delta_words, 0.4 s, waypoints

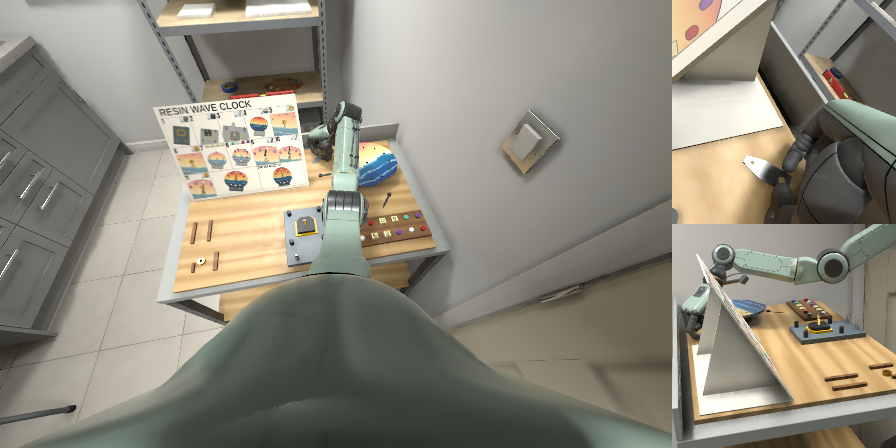R -64 656 739, 0 100 1, -73 0 68, 6, tips 22 37 129, 24 73 130, 8 52 79, -14 49 71. Base. Camera 666, 0 85 53, 100 0 0

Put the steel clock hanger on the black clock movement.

R right 1 up 27 near 1 tipaway 0 close 6t501506498i501493497m500501497r500501497 B500500500
